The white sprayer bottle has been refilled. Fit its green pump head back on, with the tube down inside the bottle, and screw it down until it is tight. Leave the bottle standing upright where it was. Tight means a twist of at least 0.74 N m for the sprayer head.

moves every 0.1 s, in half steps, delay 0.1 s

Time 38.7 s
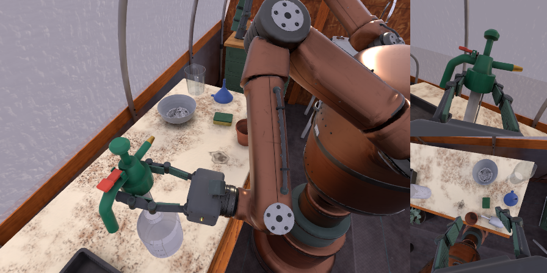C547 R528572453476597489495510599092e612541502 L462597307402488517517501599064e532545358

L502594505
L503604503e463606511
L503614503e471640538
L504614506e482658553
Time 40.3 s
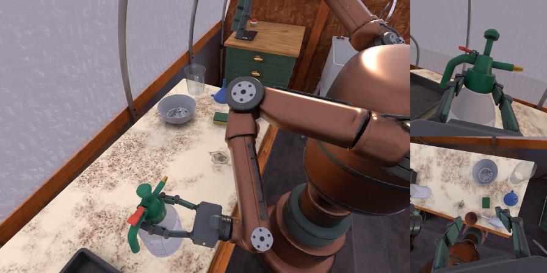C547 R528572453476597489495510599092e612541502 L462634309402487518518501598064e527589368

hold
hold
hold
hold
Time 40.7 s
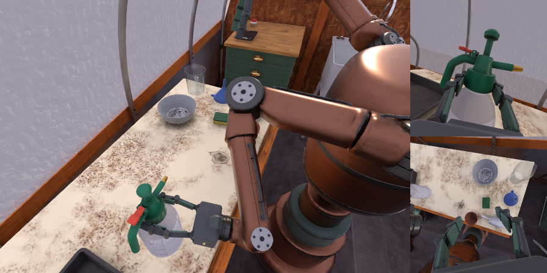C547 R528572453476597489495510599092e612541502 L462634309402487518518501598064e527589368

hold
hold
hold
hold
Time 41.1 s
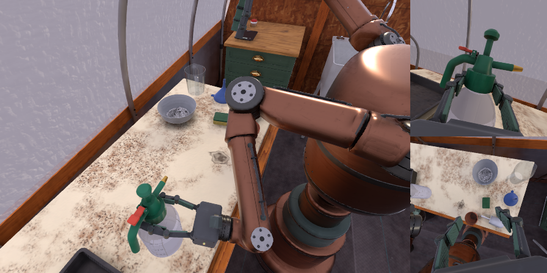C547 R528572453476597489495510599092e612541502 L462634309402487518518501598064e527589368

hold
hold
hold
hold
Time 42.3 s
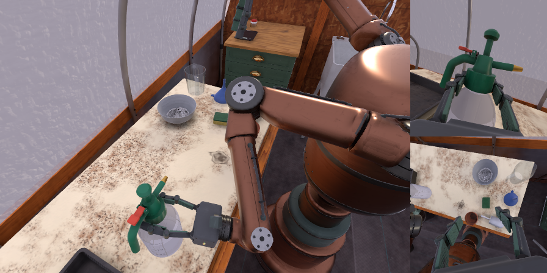C547 R528572453476597489495510599092e612541502 L462634309402487518518501598064e527589368

hold
hold
hold
hold
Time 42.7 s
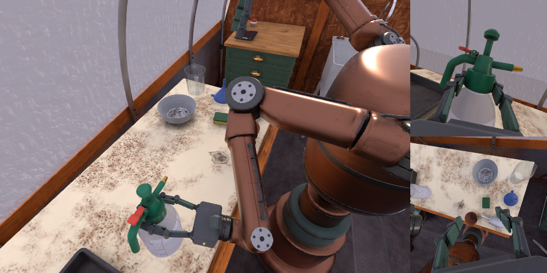C547 R528572453476597489495510599092e612541502 L462634309402487518518501598064e527589368

hold
hold
hold
hold
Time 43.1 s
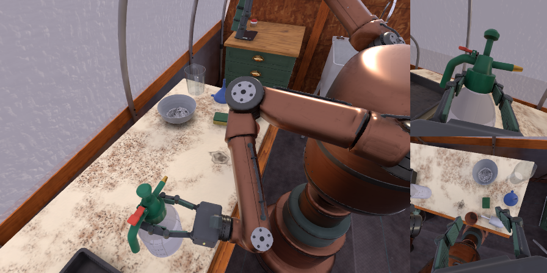C547 R528572453476597489495510599092e612541502 L462634309402487518518501598064e527589368

hold
L500502500499500497528
hold
hold
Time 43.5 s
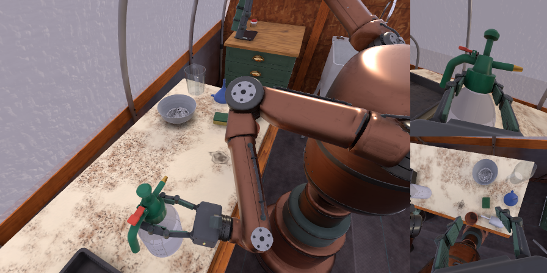C547 R528572453476597489495510599092e612541502 L462634309402488518518501598066e527589368

L500500500500500500500
hold
hold
hold
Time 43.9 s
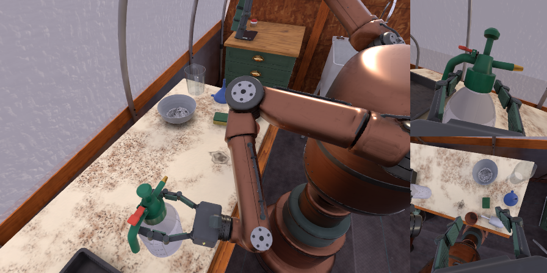C547 R528572453476597489495510599092e612541502 L462634309402488518518501598092e527589368

L510500498e504510506
L523498497e511526515
L540498493e518542525
L556498491e521554526
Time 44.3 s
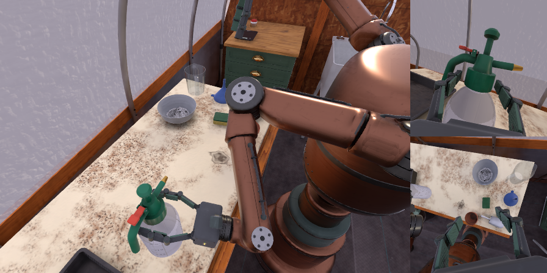C547 R528572453476597489495510599092e612541502 L464634308402488518518501598092e528592370

L569500490e525566528
L582498486e530580526
L573500487e528572521
Le519550512
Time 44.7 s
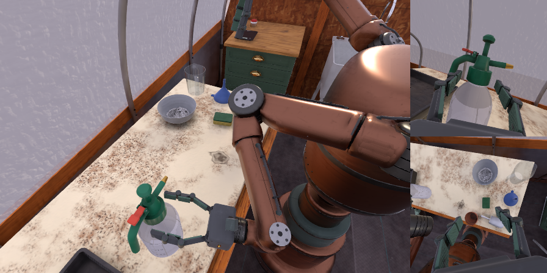C547 R528572453477597489495510599092e612541502 L475634306402489518518501598092e532603374

L523500497
hold
hold
hold
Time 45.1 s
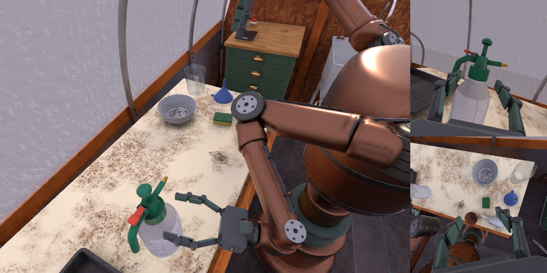C547 R528572453476597489495510599092e612541502 L479634306402489518518501598092e533606375

L500504500500500500540
L496532500499500493540e521534513
L490564502498500484540e544568525
L485596505497500477538e555586529
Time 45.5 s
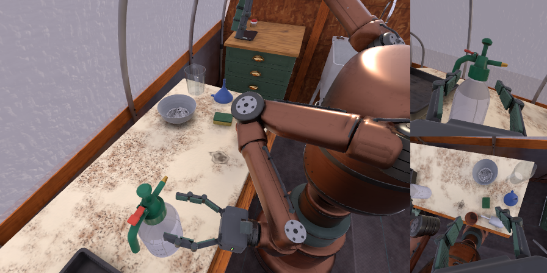C547 R528572453476597489495510599092e612541502 L479636306402490518518501598103e536610376

L480610507497498475500e545574521
L471612507497498477500e530552511
L462604508498498480500e516532502
L451580508498498484500
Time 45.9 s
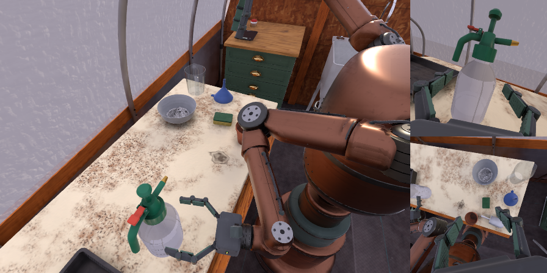C547 R528572453476597489495510599092e612541502 L475653307402503518518501598137e542621378

L442552510
L434530512
L433518511499500497500
L449510509
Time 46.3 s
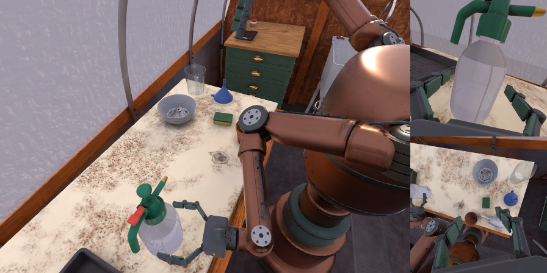C547 R528572453476596489495510599092e612541502 L466662308402508518518500598137e541621378

hold
hold
L500500500
hold
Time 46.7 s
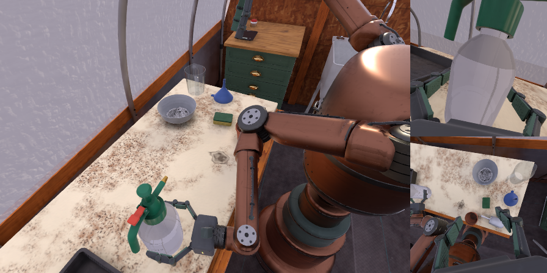C547 R528572453476597489495510599092e612541502 L461663309402508518518501598138e541621377

hold
hold
hold
hold
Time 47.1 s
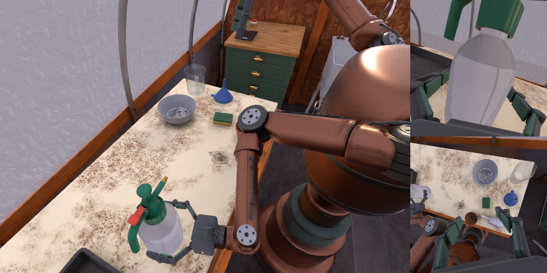C547 R528572453476597489495510599092e612541502 L461663309402508518518501598138e541621377

hold
hold
hold
hold
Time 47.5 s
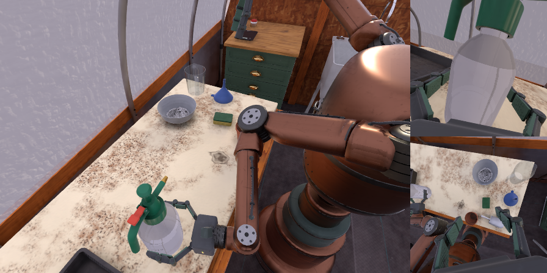C547 R528572453476597489495510599092e612541502 L461663309402508518518501598137e541621377

hold
hold
hold
hold
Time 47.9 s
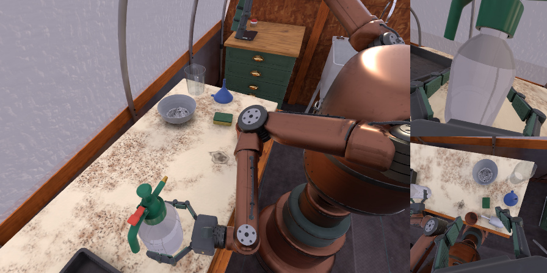C547 R528572453476597489495510599092e612541502 L461663309402508518518501598137e541621377

hold
hold
hold
hold
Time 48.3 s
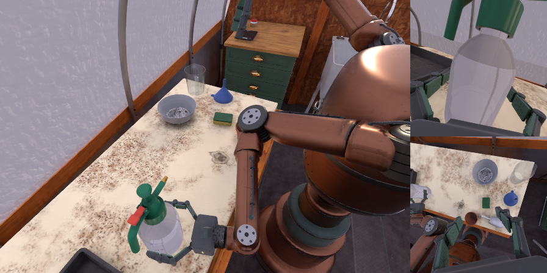C547 R528572453476597489495510599092e612541502 L461663309402508518518501598137e541621377

hold
hold
hold
hold
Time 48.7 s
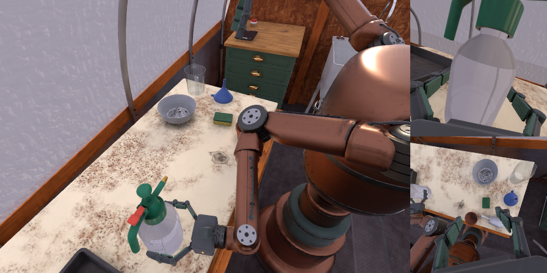C547 R528572453476597489495510599092e612541502 L461663309402508518518501598137e541621377

hold
hold
hold
hold
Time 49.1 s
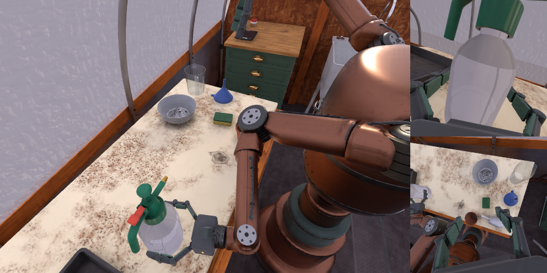C547 R528572453476597489495510599092e612541502 L461663309402508518518501598137e541621377

hold
hold
hold
hold
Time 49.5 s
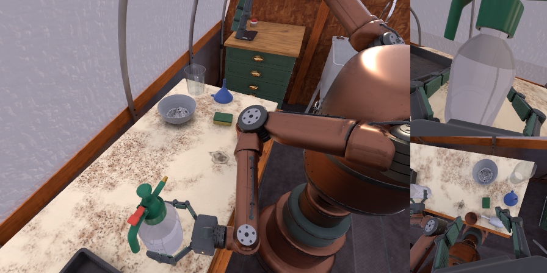C547 R528572453476597489495510599092e612541502 L461663309402508518518501598137e541621377

hold
hold
hold
hold
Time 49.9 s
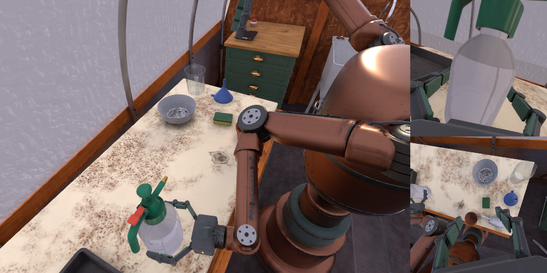C547 R528572453476597489495510599092e612541502 L461663309402508518518501598137e541621377

hold
hold
hold
L500498500500500500460
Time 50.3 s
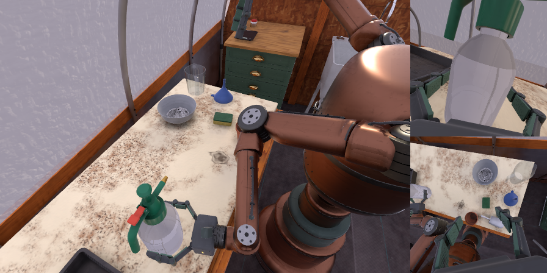C547 R528572453476597489495510599092e612541502 L461663309402508518518501598137e541621377

L500498500500500500460
L500498500500500500460
L500500500500500500460
L501500498500500500460
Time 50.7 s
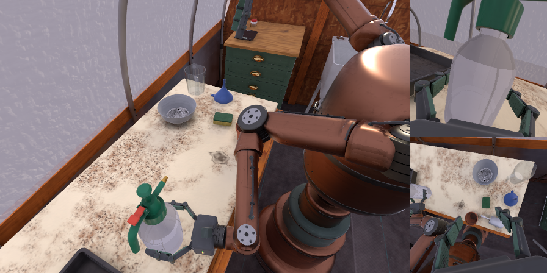C547 R528572453476597489495510599092e612541502 L461663309402508517518501598119e541621377

L500500500500500500460
L500500500500500500490
L500500500500500500490
L500500500500500500490
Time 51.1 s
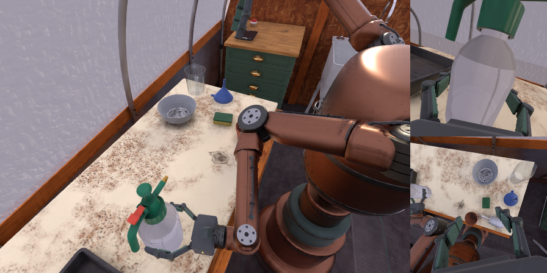C547 R528572453476597489495510599092e612541502 L461663309402508517517501598117e541621378

R492502477500498500500 L502494501
R480508444502496501500 L504482502
R469512409502494501500 L504468510500502500500
R462512389502492501500 L506450522498506504500e503470519
